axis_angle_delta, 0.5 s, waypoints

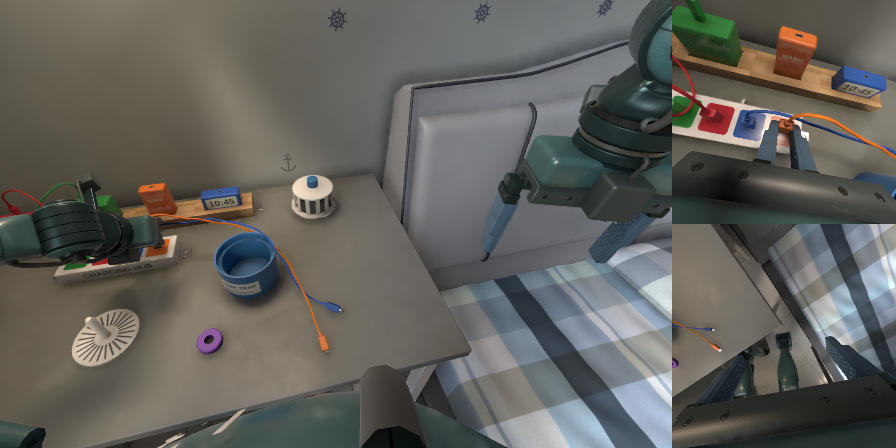R 369 -193 996, 0 0 -100, 0 -100 0, 110. L 456 423 824, 61 21 -76, 35 -94 2, 17. Base. Camera 111 11 1249, 71 10 -69, 14 -99 0

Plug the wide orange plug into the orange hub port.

left position: -0.2 0.0 -0.5; rotation: 0.56 -0.42 0.71 1.0; gripper: 0.0
base: 0.0 0.0 0.0
